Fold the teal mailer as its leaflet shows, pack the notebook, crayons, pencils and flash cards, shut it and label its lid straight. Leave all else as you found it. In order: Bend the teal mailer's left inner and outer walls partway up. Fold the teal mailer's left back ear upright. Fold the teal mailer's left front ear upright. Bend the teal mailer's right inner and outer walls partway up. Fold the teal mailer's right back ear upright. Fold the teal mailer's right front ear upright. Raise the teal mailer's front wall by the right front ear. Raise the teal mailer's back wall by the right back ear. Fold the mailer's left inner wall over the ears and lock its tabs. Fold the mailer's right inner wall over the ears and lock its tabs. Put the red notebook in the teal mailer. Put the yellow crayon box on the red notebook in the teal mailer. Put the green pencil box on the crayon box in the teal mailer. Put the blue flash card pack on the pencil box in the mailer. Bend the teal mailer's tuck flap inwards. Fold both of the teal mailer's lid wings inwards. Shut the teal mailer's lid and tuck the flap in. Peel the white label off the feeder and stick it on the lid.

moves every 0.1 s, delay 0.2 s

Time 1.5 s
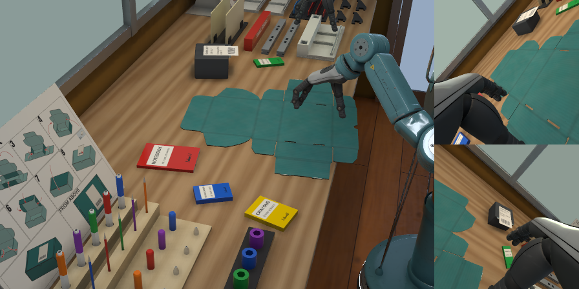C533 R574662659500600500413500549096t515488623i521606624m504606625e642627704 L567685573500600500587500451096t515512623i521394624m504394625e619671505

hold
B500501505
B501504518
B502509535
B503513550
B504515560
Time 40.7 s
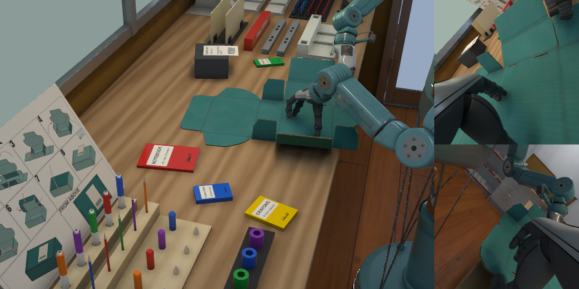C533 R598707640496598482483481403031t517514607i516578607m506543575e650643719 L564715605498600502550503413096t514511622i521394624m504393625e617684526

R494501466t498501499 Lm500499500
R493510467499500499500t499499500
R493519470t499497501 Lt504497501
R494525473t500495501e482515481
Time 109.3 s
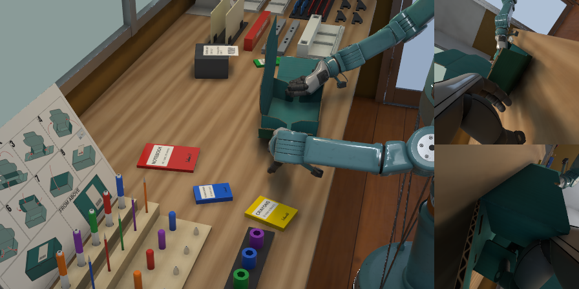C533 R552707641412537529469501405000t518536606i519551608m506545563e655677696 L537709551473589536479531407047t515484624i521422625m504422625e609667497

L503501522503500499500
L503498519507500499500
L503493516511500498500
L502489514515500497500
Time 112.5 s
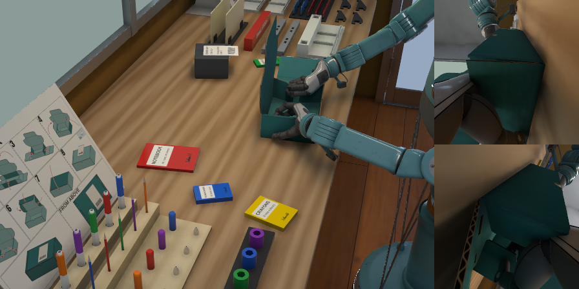C533 R552707641412537529469501405000t518536606i519551608m506545563e655677696 L543711593432562540481538410048t515484624i521422625m504422625e626685511

Lt501499500
L502511504499499504500i500503499m500505500
L501510503497499504500
L501509502493500505500i500502499m500505500
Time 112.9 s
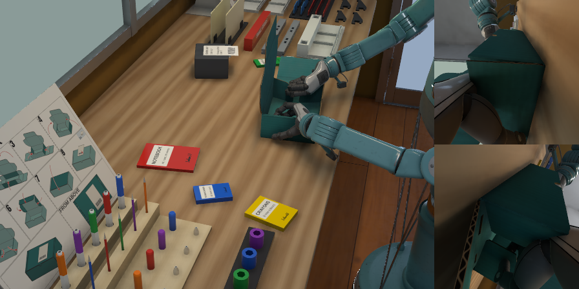C533 R552707641412537529469501405000t518536606i519551608m506545563e655677696 L543711593433562540481538409048t514485625i521423626m504422625e626685511

L500507499488500507500i500501500m500505500
L499504497484499507500m500505500
L498502495482499507500t500494499i500504499m500502499
L497501494484499506500t501478495i500514497m500506497
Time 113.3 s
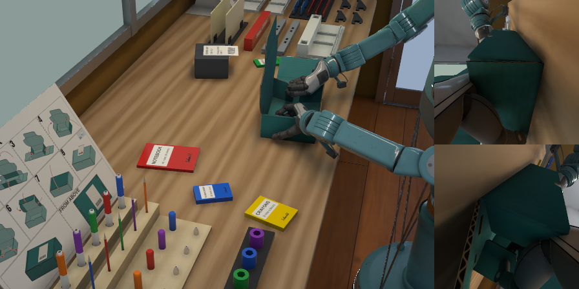C533 R552707641412537529469501405000t518536606i519551608m506545563e655677696 L543711593431564534479528406045t515484625i521423625m504427625e625684510

L497500494488499505500t503464489i500524494m500511496
L497499496492499503500t504464486i499526492m500512496
L497500498496500502500t503471488i499524492m500511497
L497500499i499525492m501512497
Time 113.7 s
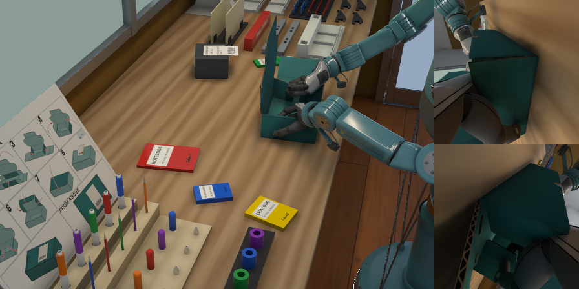C533 R552707641412537529469501405000t518536606i519551608m506545563e655677696 L543711590427565519478504403021t516468621i521431624m504433623e623684510

Lt502471487i500526491m501513497
Lt502470485i499526491m501513496
Lt502468485i499524491m500513496
L497501500500500501500
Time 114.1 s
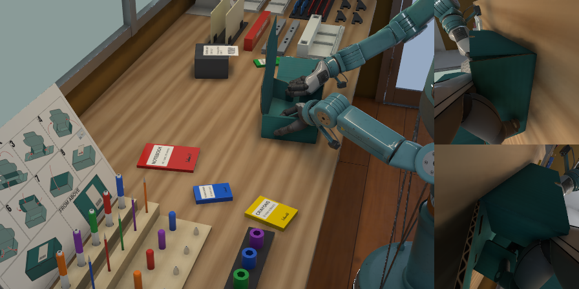C533 R552707641412537529469501405000t518536606i519551608m506545563e655677696 L543711589426565517478500402013t517465622i521436624m504438623e623684510

Lt502467483m500511496
hold
Lt502467482i497517493m501511496
hold
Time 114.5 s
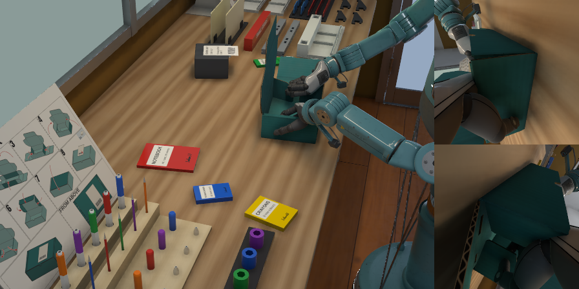C533 R552707641412537529469501405000t518536606i519551608m506545563e655677696 L543711589426566515479499402004t518462622i523444623m504444623e623684511

hold
hold
hold
hold
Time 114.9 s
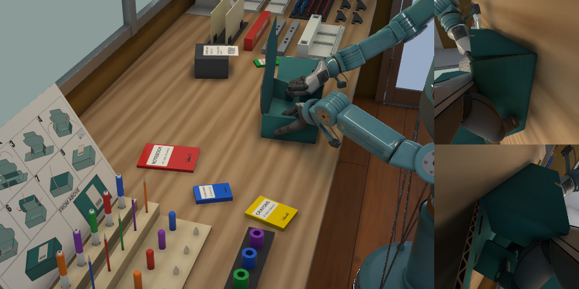C533 R552707641412537529469501405000t518536606i519551608m506545563e655677696 L543711589426566515479499402003t517463622i517445623m505444624e623684511

hold
Lt501466481
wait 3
L498503501
L498506501
L499510501
L500514500
L500514500
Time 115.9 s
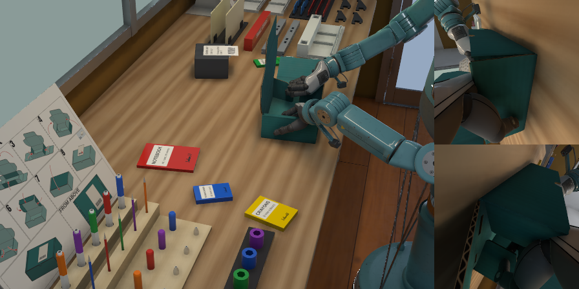C533 R553707641412537529469501405000t518536606i519551608m506545563e655677696 L543711589426566515479499402003t516463622i517445623m505444624e623684511

L500514500t505467483i503519491
hold
hold
Lt502482493i502510496m500506498
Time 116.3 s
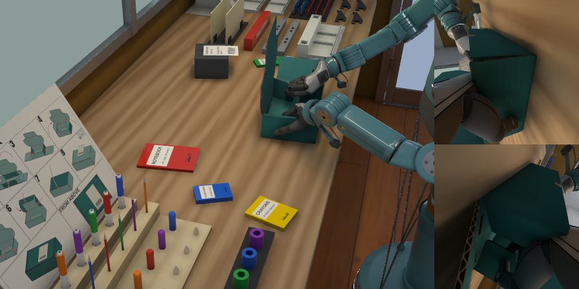C533 R553707641412537529469501405000t518536606i519551608m506545563e655677696 L543711589427566515480500402003t515463622i517445623m505444624e623684511

Lt500499500i500499500m500500501
Lt500501500m500499500
Lt500501500i499498500m500498500
Lt500501499i499498500m500498499
Lt501501499i499497500m500497500
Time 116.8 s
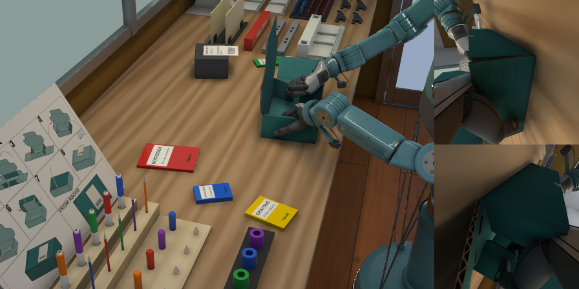C533 R553707641412537529469501405000t518536606i519551608m506545563e655677696 L543712589427566515480500402008t515466623i517444623m505443624e623684511

Lt501509500i500489501m500490500
Lt501510501i501489502m500490501
Lt500509502i503491502m500492501
Lt500503501
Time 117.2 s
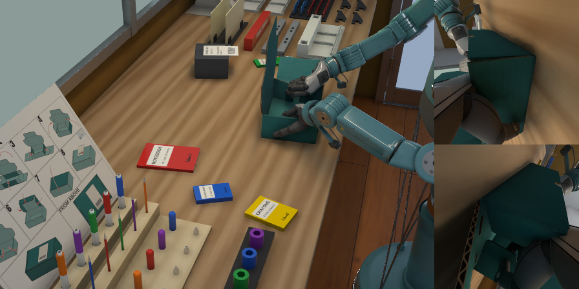C533 R553707641412537529469501405000t518536606i519551608m506545563e655677696 L543712589427567516479501402020t515471623i517437623m505436624e623684511

Li503498501
Lm499499500
Li501499500
L499510499
L499509499
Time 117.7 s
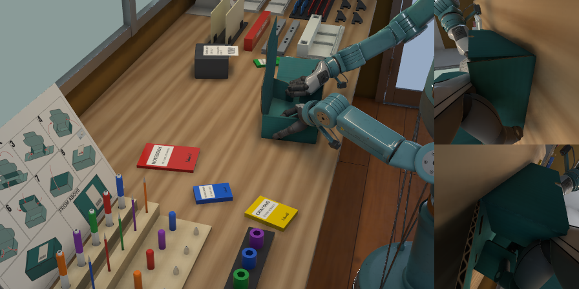C533 R553707641412537529469501405000t518536606i519551608m506545563e655677696 L543712589427567516479501402031t515476624i521431626m504431625e623684511

L499506499
L499504499
L499501500
L499502500
L499506500
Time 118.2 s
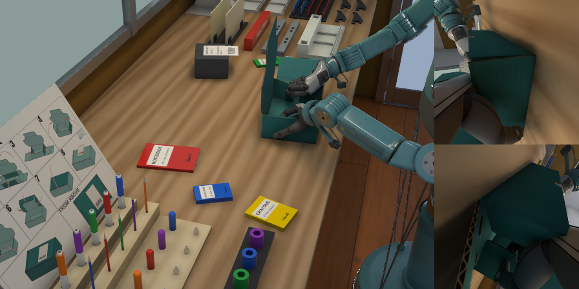C533 R553707640412537529469501405000t518536606i519551608m506545563e655677696 L543711589427566516479500402031t515476624i521430625m504430625e623684510

L499510500
L499513500
L499516499
L499519499
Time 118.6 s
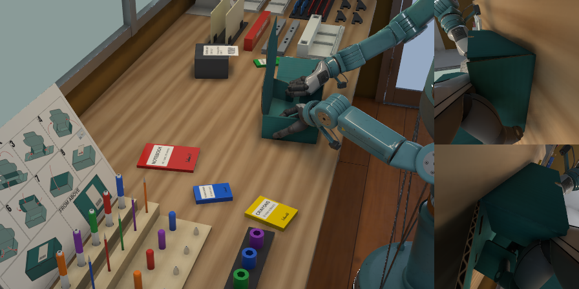C533 R553707641412537529469501405000t518536606i519551608m506545563e655677696 L543712589426565517479501402031t515476624i521430625m504430625e623684510

L499520499
hold
hold
hold
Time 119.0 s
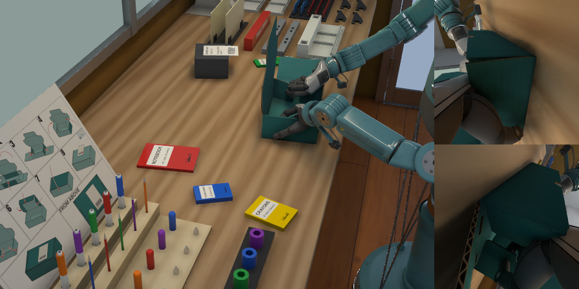C533 R553707641412537529469501405000t518536606i519551608m506545563e655677696 L544712590428567516479501402031t515476624i521430625m504430625e622684511

hold
L498516498t500496500i500504500m500505500
L498515498
L498513498i500505500
L498512499t500497500i500505500m500505500
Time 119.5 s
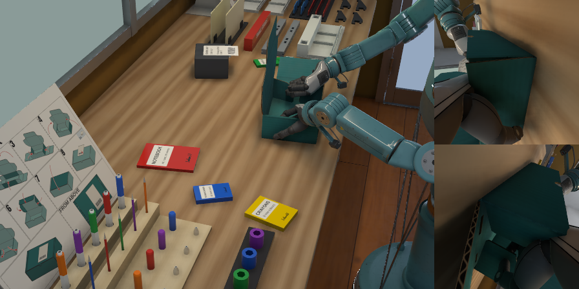C533 R553707641412537529469501405000t518536606i519551608m506545563e655677696 L544713590428568516479501402030t515476624i521431625m504431625e622684511

L498512499t500497500i500505500m500505500
Li500505500m500505500
Lt500497500i500505500m500505500
Lt500502500i500505500m500505500
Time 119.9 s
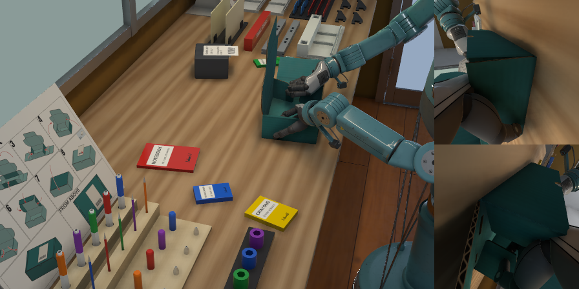C533 R553707640412537529469501405000t518536606i519551608m506545563e655677696 L544712590428567516479500402019t515471624i521437625m504438625e622684511

Rt502514492i503487491 Li500505500m500505500
Rt500506497i501495497 Li500505500m500505500
Rt500499500i500500501 Li500505500m500505500
Ri500501500 Lt500498500i500502500m501500500
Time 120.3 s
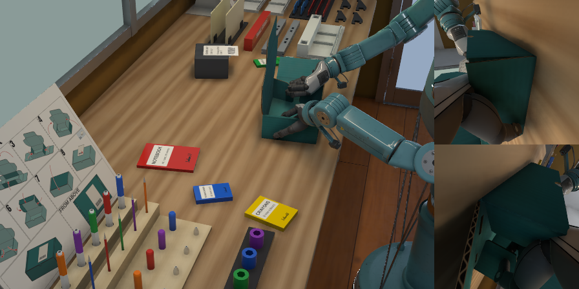C533 R553707640412537529469501405000t518536606i519551608m506545563e655677696 L543712590427567516479500402014t515472624i521443626m504444625e622684511

Rt500498500i500502500 Lt500491499i500505498m501502499
Rt500497500i499503500 Lt501483496i499509496m500504498
Rt500495501i499506500m500500501 Lt502478493i499513494m500507497
Rt499490501i498513500m500499505
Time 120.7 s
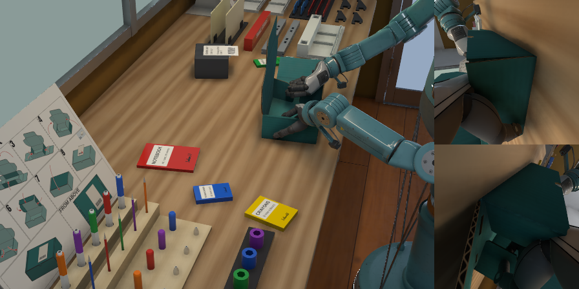C533 R552708640412537529469501405000t518535606i519552608m506545563e655677696 L543712590427567516479501402009t515471624i521448625m504447625e622684511

Rt500488501m500499504 Lt502480493m501507497
Rt499489501m500498508 L499512498
R499508500t500493499m500500506
R500505500500499506500t500497499m500500506 Li498512495
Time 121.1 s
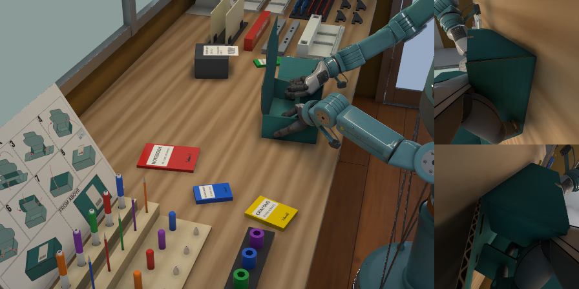C533 R553708641412538529469501405014t517525607i518563608m506544566e655677696 L543712590427567516479500402005t516468624i521449625m504448625e622684511

R503502499499498503500t500500498
R507495498497498498500t501502498m500500502
R511487498496497493500t501503499
R514482497495497488500t501503499
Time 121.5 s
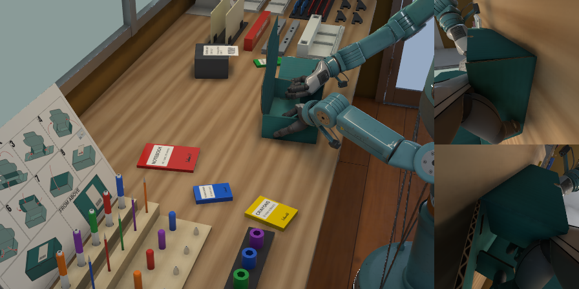C533 R553708641413540528470502405021t517518606i517566608m506543573e654676697 L543712590427567516479500402004t515468624i520449625m505448625e623684511

R514482498495497484500t499503501
R514482500495498482500t499504500
R513480502495498481500t499505500
R511478503495497481500t500505500
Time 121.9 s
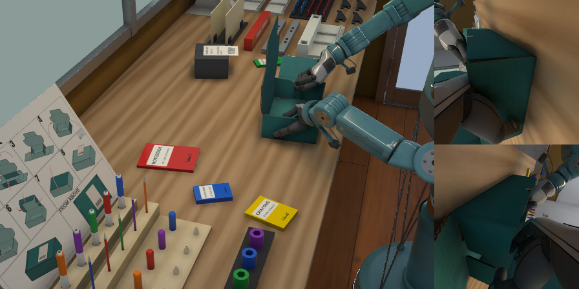C533 R560702639420556522473500404017t518522605i517566608m506543574e650666706 L543712590428567516479500402004t515468624i520449625m505448625e622684511

R510477505496497481500
R508478506496498483500t500501501
R506480506496499485500
R504487504498499489500e494482505
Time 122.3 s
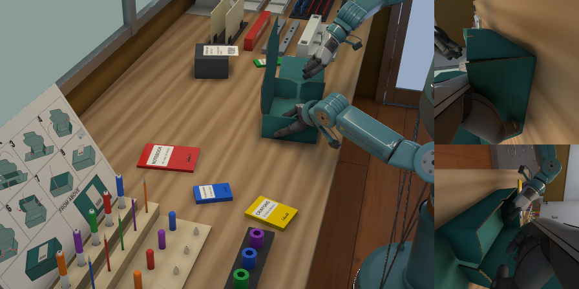C533 R566693641438577515477500403012t517527606i517566608m506543574e644652713 L543712590428567516479500402004t515468624i520449625m505448625e622684511

R501493502499499494500
hold
hold
R499501500
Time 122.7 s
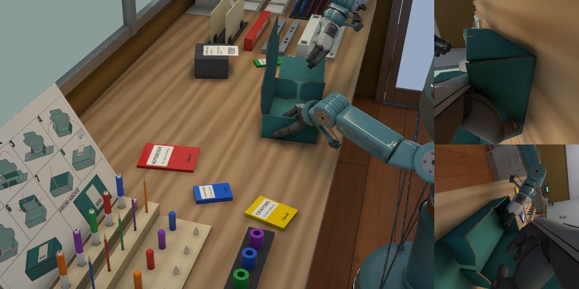C533 R569687642451586511478500402012t517528606i517566608m506543574e642644715 L543712590428567516479500402004t515468624i520449625m505448625e622684511

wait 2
Rt501498503i500503504m500500503
Rt501489513i499515514m499503519
Rt501476518i501529517m498522541
Rt499467513i502533510m498547546
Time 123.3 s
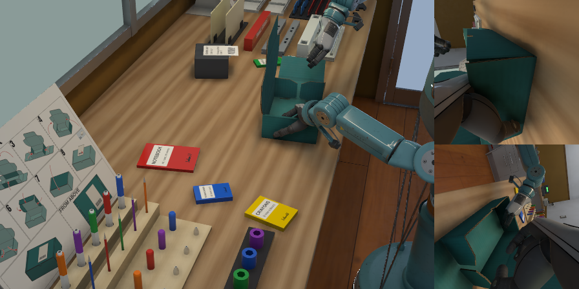C533 R569687642451586511478500402014t517526608i517568611m506543576e642644715 L543712590428567516479500402004t515468624i520449625m505448625e622684511

Rt498471504i505520502m499559530
Rt497483499i504511499m500538511
Rm500522500
hold
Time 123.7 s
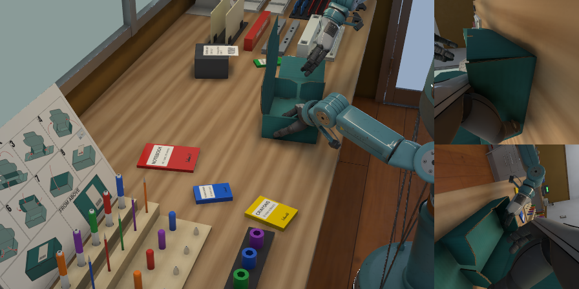C533 R569687642451586511478500402091t517492624i520602625m504593626e642644715 L543712590428567516479500402004t515468624i520449625m505448625e622684511

Rt500505501i500495501m500498500
R499500507498500500500t500511501i500488501m500489500
R500500517496500499500t500513501i500485501m500488500
R501500533493500498500t500512500i500487500m500488500
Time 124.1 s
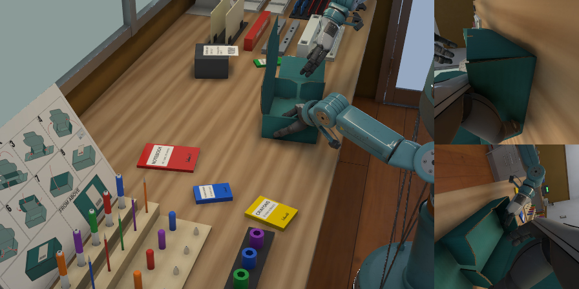C533 R569687642451586510479500402096t515491624i521602625m504602625e642644715 L543712590428567516479500402004t515468624i520449625m505448625e622684511

R502499547491500498500t500511500i500488500m500488500
R502498555489500499500t500512500i500488500m500488500
R501500557488500499500t500511500i500495500m500489500
R499507556488499498500t500504500i500495500m500495500
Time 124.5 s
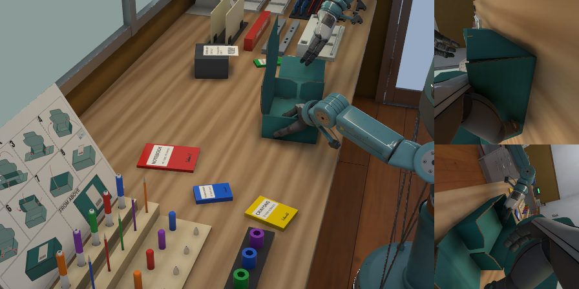C533 R570686658453588501478489403064t515506624i521584625m504586625e652639721 L543712590428567516479500402004t515468624i520449625m505448625e622684511

R497515553489498497500t500503500m500497500
R495524549489498497500t500501500i500498500
R494529545490498496500t500510499i500493499m500496499
R495526536493498497500t500500499i500499500m500499500
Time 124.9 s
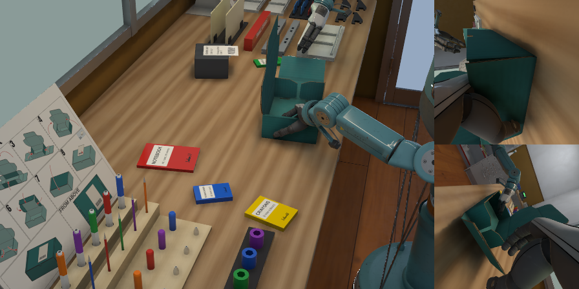C533 R570690681456588485479473406050t515514625i521578625m504579625e662638724 L543712590428567516479500402004t515468624i520449625m505448625e622684511

R495519525495499498500t499500500i500501500
R496511513t500497500
R498505505
hold
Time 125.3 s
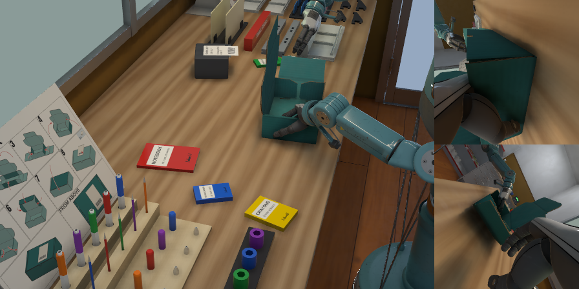C533 R569699695459587474480464409046t515516624i521577625m504577625e657646720 L543712590428567516479500402004t515468624i520449625m505448625e622684511

hold
R499503499
R498506498
R498511496
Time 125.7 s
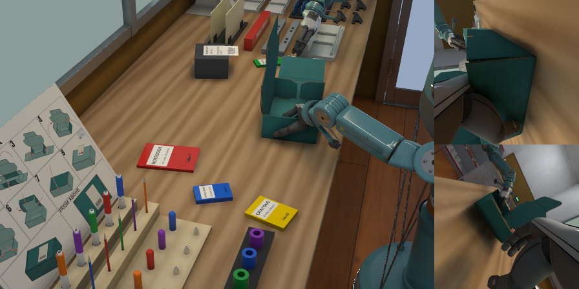C533 R569700695459588475480464409047t515516624i521578625m504577625e656646720 L543712590428567516479500402004t515468624i520449625m505448625e622684511

R498515495e496504497
R497518494e495505496
R497517494
R498512496
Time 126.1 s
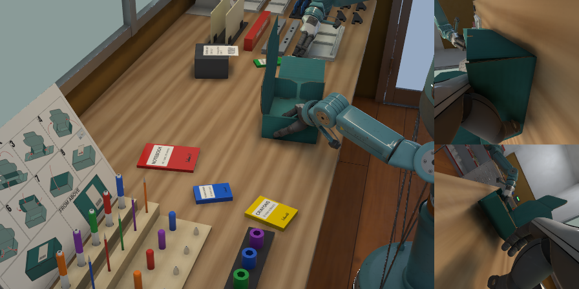C533 R569705694459588475480464409047t515516624i521578625m504577625e655648719 L543712590428567516479500402004t515468624i520449625m505448625e622683511

hold
R499501500
hold
hold
hold
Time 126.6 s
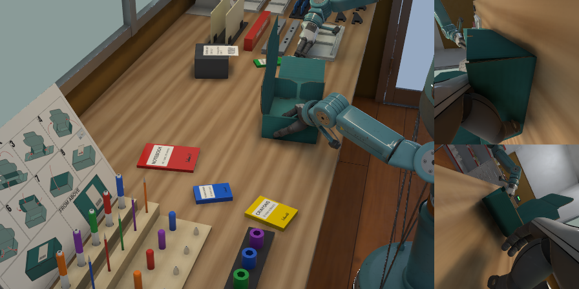C533 R568709692459588475480464409047t515516624i521578625m504577625e654650718 L543712590428567516479500402004t515468624i520449625m505448625e622684511

hold
R499500499
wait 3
R498500495
R497500489501500499500
R496501481503500499500
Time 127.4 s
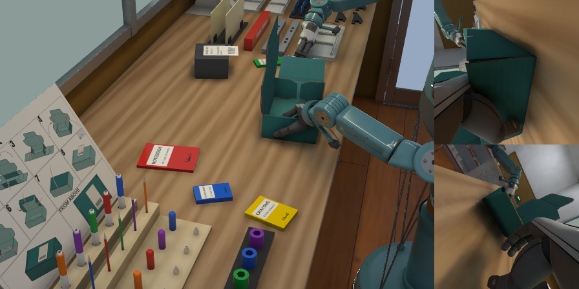C533 R568709692459588475480464409047t515516624i521578625m504577625e654650718 L543712590428567516479500402004t515468624i520449625m505448625e622684511

R495501474504500499500
R495502470504500499500
R495502470503501499500
R495502473
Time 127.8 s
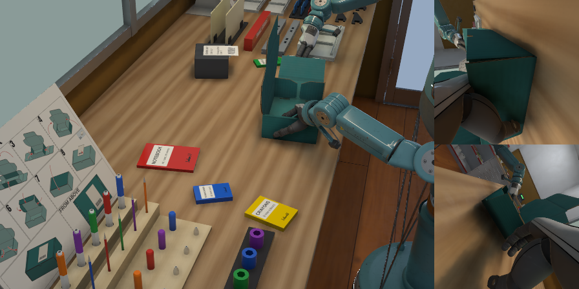C533 R567709683460589479479469407047t515516624i521578625m504577625e654650718 L543712590428567516479500402004t515468624i520449625m505448625e622684511

R494502476500500500500e493501498
R494500478498500501500
R494498480494500501500
R495494483489500502500
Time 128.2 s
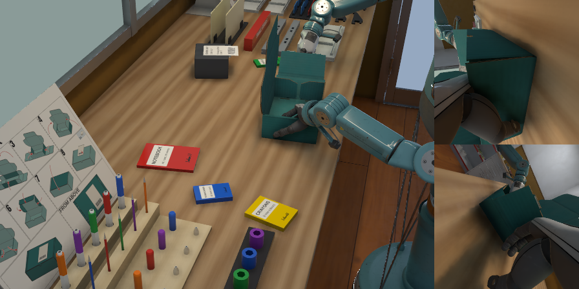C533 R565709672460590480478470407047t515516624i521578625m504577625e652650717 L543712590428567516479501402004t515468624i520449625m505448625e622684511

R496490486485500503500
R496486487483500504500m500501500
R495485486483500504500
R494485482484500504500
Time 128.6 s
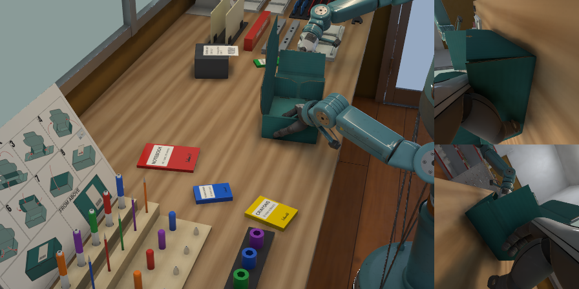C533 R564705664457583465480454414046t515516624i521578625m504577625e652654715 L543712590428567516478501402004t515468624i520449625m505449625e622684511

R494486478487500503500
R492490474491500502500
R491494471494500502500
R491498472498502503500
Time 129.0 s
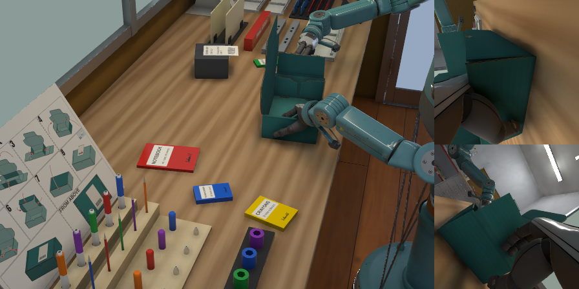C533 R562698656453572449483435426046t515516624i521576625m504578625e652660711 L543712590428567516478501402004t515468624i520449625m505449625e622684511

R493502474503504504500i500504501
R495507477508506506500i501508501
R496508484512508507500i501507501
R497508491515508508500
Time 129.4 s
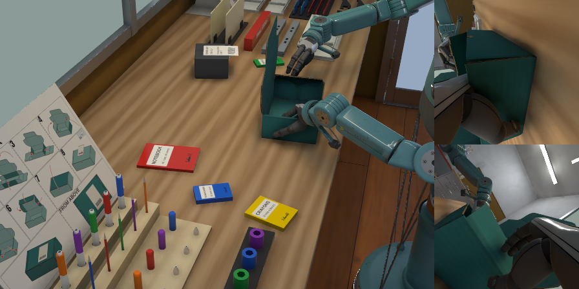C533 R558697645447569450483434427046t515516624i521575625m504578625e651664708 L543712590427567516479500402004t515469624i519450625m505449625e622684511

R497507494516508509500
R497508496515508509500
R497510497514507509500i500499500
R497512498512506509500i500498500
